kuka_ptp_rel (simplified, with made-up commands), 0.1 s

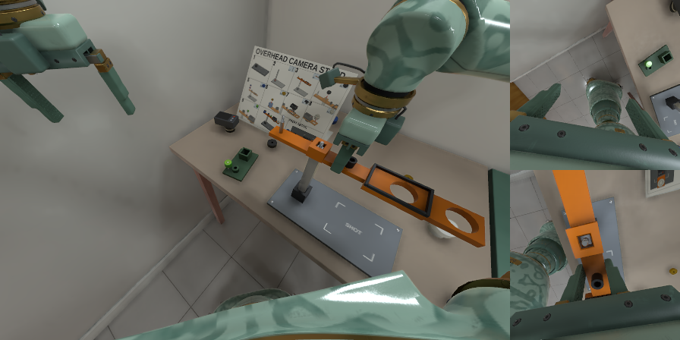R joints 116 60 -87 134 -112 120 -6, 350 -230 209, -1 0 -100, 65 -76 -1, 33. L joints 130 44 -97 99 158 -126 100, 472 217 300, 0 0 -100, 0 -100 0, 110. Torso joints 289. Base. Camera 160 -14 471, 60 -11 -79, -19 -98 0

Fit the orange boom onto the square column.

R: PTP_REL {A1 -0.33, A2 0.14, A3 -0.14, A4 0.20, A5 -0.23, A6 -0.32, A7 0.17}
R: GRIP(0.5)
